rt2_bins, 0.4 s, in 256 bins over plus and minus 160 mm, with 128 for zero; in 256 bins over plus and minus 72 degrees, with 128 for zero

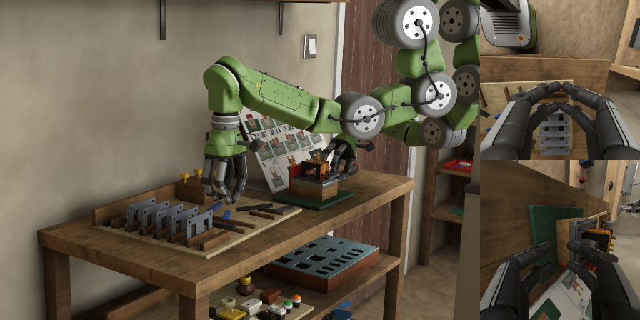R 412 -109 57, 0 79 -62, 0 62 79, 21, tips 18 -19 146, 18 19 146, -18 19 147, -18 -19 146. L 330 504 137, 0 -1 -100, 0 100 -1, 0, tips 18 10 144, 18 -6 145, -18 -8 144, -18 8 144. Base. Camera -520 1608 536, 58 -79 -22, -80 -60 2

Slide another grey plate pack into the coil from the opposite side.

0 128 139 127 125 128 128 212 128 128 128 128 128 128 128 128 128 128 128 128 128 128 128 128 128 128 255 128 117 123 128 142 120 128 144 120 128 112 120 128 128 128
